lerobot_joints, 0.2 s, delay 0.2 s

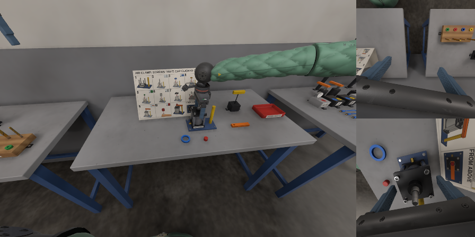R joints 110 34 -110 113 -78 76 -28, 688 -49 111, 0 0 -100, 97 23 0, 95. L joints 12 121 2 100 123 -98 10, 546 656 448, 0 0 -100, 0 100 0, 110. Torso joints 579. Base. Camera 144 13 508, 76 8 -65, 10 -99 0
{"right_j1.pos": 109.6, "right_j2.pos": 33.6, "right_j3.pos": -109.5, "right_j4.pos": 112.6, "right_j5.pos": -78.0, "right_j6.pos": 75.9, "right_j7.pos": -28.4, "right_grip.pos": 87, "left_j1.pos": 12.4, "left_j2.pos": 120.8, "left_j3.pos": 1.9, "left_j4.pos": 100.4, "left_j5.pos": 122.7, "left_j6.pos": -98.2, "left_j7.pos": 10.0, "left_grip.pos": 100, "t1.pos": 579.2, "forward.pos": 0.0, "left.pos": 0.0, "turn_left.pos": 0.0}

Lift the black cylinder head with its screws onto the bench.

{"right_j1.pos": 109.7, "right_j2.pos": 33.6, "right_j3.pos": -109.5, "right_j4.pos": 112.7, "right_j5.pos": -78.0, "right_j6.pos": 76.0, "right_j7.pos": -28.3, "right_grip.pos": 58, "left_j1.pos": 12.4, "left_j2.pos": 120.8, "left_j3.pos": 1.9, "left_j4.pos": 100.4, "left_j5.pos": 122.7, "left_j6.pos": -98.2, "left_j7.pos": 10.0, "left_grip.pos": 100, "t1.pos": 579.3, "forward.pos": 0.0, "left.pos": 0.1, "turn_left.pos": 0.0}
